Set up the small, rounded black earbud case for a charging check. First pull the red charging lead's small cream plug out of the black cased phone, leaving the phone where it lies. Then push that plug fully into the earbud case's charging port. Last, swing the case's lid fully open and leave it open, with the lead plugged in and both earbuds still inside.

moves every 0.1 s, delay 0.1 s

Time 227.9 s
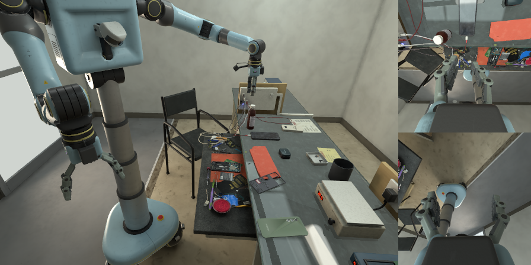C529 R431595354499600500424500435104e382564411 L566594528500600501491501400032e506520577

hold
hold
hold
R500501500 L499501500
R500505500e500505500 L499505500e500504500
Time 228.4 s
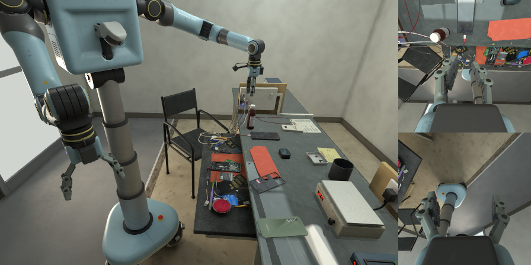C529 R431595354499600500424500435104e382564411 L566594527500600500492500400032e506521577

R499510500e500511500 L500510500e500510500
R499515501e500517500 L500515501e501515500
R500519500e500520500 L500519500e500519500
R500524500e500522501 L500524500e499524499
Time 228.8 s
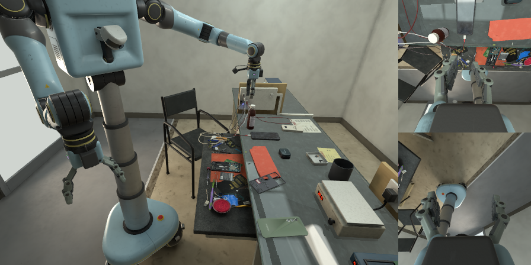C529 R431599354499600500424500435104e382568411 L565598527500600500491500400032e506525577

R500528500e499523501 L500527500e498529498
R500526500e499523501 L500525500e499525499
R500523500e499523501 L499523500e500523500
R500521500e500522500 L499521500e500521500
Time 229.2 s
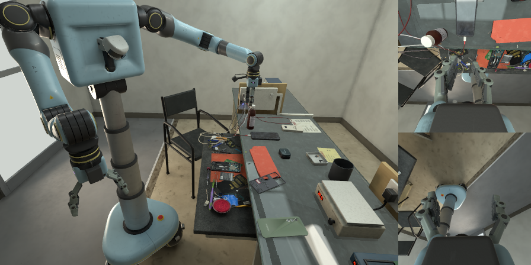C529 R431610354499600500424500435104e382577411 L566609527500600500491500400032e505536576

R499520500e500522500 L499520500e500520500
R499521500e500522500 L500520500e500520500
R500522500e500522500 L500521500e500521500
R500521500e500522500 L500521500e500520500
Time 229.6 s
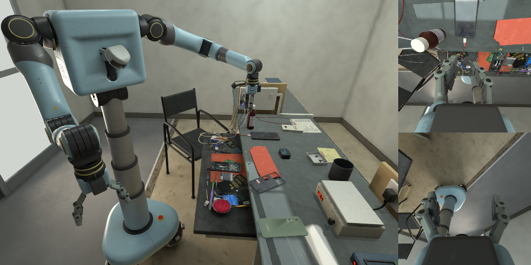C529 R431619354500600500424500435104e382587411 L565618527500600500491500400032e505545577

R500521500e500522500 L500521500e500521500
R499520500e500522500 L500520500e501519500
R499521500e500522500 L499521500e501520500
R500522500e500522500 L499521500e500520500
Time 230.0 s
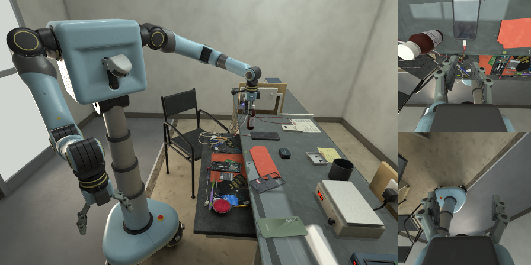C529 R431628354499600500424500435104e382596411 L566627527500600500491500400032e506553577

R500522500e500522500 L500521501e500520500
R500522501e500522500 L500521501e501519500
R499521501e500522500 L500520500e501518500
R499523501e500522500 L500520500e501519500
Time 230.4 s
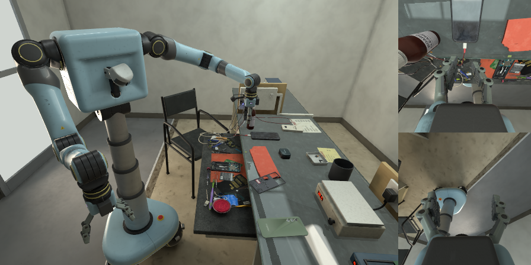C529 R431637354499600500424500435104e382605411 L565636527500600500491500400032e506562577

R499523500e500522500 L500520500e501518500
R499524501501500501500e500522500 L499521500e501519500
R499523501e501522499 L499520500e501517501
R500521501e501522499 L500518500e502514501
